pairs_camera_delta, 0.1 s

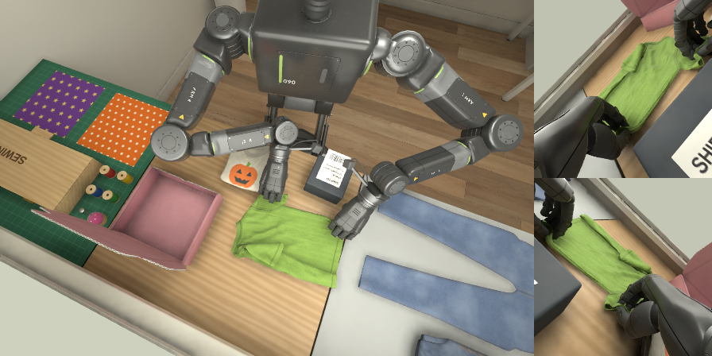R 34 52 800, -2 49 87, -23 84 -48, 0, tips 17 48 119, 21 61 125, 4 57 123, -12 57 122, -28 59 109. L 218 146 762, -8 46 89, 68 -63 39, 0, tips 17 -47 120, 21 -60 125, 4 -57 123, -13 -57 122, -27 -59 109. Base. Camera 779, -1 -37 -93

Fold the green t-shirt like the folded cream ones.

R: position x=+0 y=+2 z=+0 rotation rx=-0.3 ry=-0.1 rz=+0.0 thumb thumb_x=+2 thumb_y=+18 thumb_z=-9 index index_x=-1 index_y=-19 index_z=-7 middle middle_x=+0 middle_y=-5 middle_z=-2 ring ring_x=+0 ring_y=-1 ring_z=+0 little little_x=+0 little_y=-1 little_z=+0 | L: position x=+0 y=+1 z=+0 rotation rx=-0.3 ry=-0.3 rz=+0.1 thumb thumb_x=+2 thumb_y=-19 thumb_z=-10 index index_x=-1 index_y=+17 index_z=-7 middle middle_x=+0 middle_y=+6 middle_z=-2 ring ring_x=+0 ring_y=+1 ring_z=+0 little little_x=+0 little_y=+1 little_z=+0 | base forward=+0 left=+0 turn_left=+0.0
